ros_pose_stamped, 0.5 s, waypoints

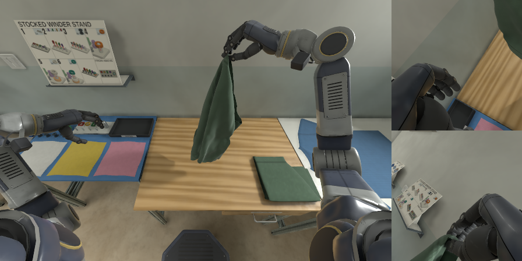R 567 -95 778, 38 64 -67, 34 58 74, 0, tips 14 36 125, 21 52 126, 4 51 127, -12 47 122, -28 49 109. L 445 387 550, 21 -15 -96, -78 57 -26, 60, tips 15 -9 124, 21 -84 125, 4 -84 125, -13 -84 122, -28 -87 109. Base. Head 0 49. Camera 113 1 947, 66 0 -75, 0 -100 0
right_pose: {position: {x: 0.5675, y: -0.0955, z: 0.7780}, orientation: {x: 0.243, y: 0.881, z: 0.391, w: 0.109}}
right_gripper: {position: 0.0001}
right_thumb: {thumb_x: 0.0145, thumb_y: 0.0362, thumb_z: 0.1250}
right_index: {index_x: 0.0211, index_y: 0.0515, index_z: 0.1259}
right_middle: {middle_x: 0.0038, middle_y: 0.0512, middle_z: 0.1274}
right_ring: {ring_x: -0.0125, ring_y: 0.0471, ring_z: 0.1218}
right_little: {little_x: -0.0279, little_y: 0.0493, little_z: 0.1094}
left_pose: {position: {x: 0.4455, y: 0.3874, z: 0.5497}, orientation: {x: -0.449, y: 0.884, z: -0.118, w: 0.061}}
left_gripper: {position: 0.0595}
left_thumb: {thumb_x: 0.0154, thumb_y: -0.0095, thumb_z: 0.1239}
left_index: {index_x: 0.0211, index_y: -0.0841, index_z: 0.1253}
left_middle: {middle_x: 0.0036, middle_y: -0.0839, middle_z: 0.1249}
left_ring: {ring_x: -0.0127, ring_y: -0.0843, ring_z: 0.1219}
left_little: {little_x: -0.0280, little_y: -0.0870, little_z: 0.1094}
base: {forward: 0.0000, left: 0.0000, turn_left: 0.000}
head: {pan: 0.002, tilt: 0.852}

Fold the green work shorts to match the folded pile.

right_pose: {position: {x: 0.5677, y: -0.0961, z: 0.8012}, orientation: {x: 0.243, y: 0.881, z: 0.391, w: 0.109}}
right_gripper: {position: 0.0000}
right_thumb: {thumb_x: 0.0200, thumb_y: 0.0734, thumb_z: 0.1055}
right_index: {index_x: 0.0188, index_y: 0.0292, index_z: 0.1148}
right_middle: {middle_x: 0.0049, middle_y: 0.0378, middle_z: 0.1195}
right_ring: {ring_x: -0.0125, ring_y: 0.0470, ring_z: 0.1218}
right_little: {little_x: -0.0277, little_y: 0.0498, little_z: 0.1094}
left_pose: {position: {x: 0.4449, y: 0.3865, z: 0.5721}, orientation: {x: -0.449, y: 0.884, z: -0.119, w: 0.061}}
left_gripper: {position: 0.0593}
left_thumb: {thumb_x: 0.0155, thumb_y: -0.0095, thumb_z: 0.1239}
left_index: {index_x: 0.0211, index_y: -0.0842, index_z: 0.1253}
left_ring: {ring_x: -0.0127, ring_y: -0.0837, ring_z: 0.1218}
left_little: {little_x: -0.0279, little_y: -0.0870, little_z: 0.1094}
head: {pan: 0.001, tilt: 0.852}
